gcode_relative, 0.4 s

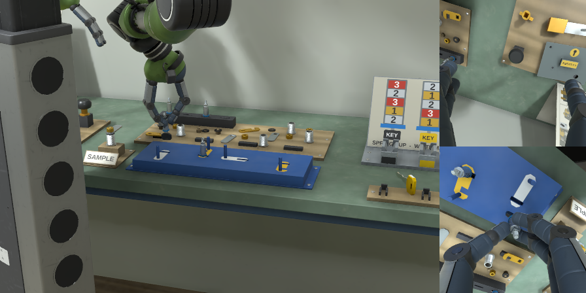R 236 -31 92, -2 1 -100, -87 50 2, 1, tips 0 -11 144, 12 7 146, -12 7 146. L 243 296 216, 8 -12 -99, -57 81 -15, 126, tips 0 75 145, 12 -74 147, -12 -74 147. Base. Camera -737 -1037 552, 70 62 -35, 65 -76 -1

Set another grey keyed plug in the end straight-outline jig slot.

T1 G91 G1 X-3.4 Y-1.7 Z-5.4 A0.0 B0.0 C0.0 S0.0
T2 G91 G1 X0.1 Y-0.1 Z0.0
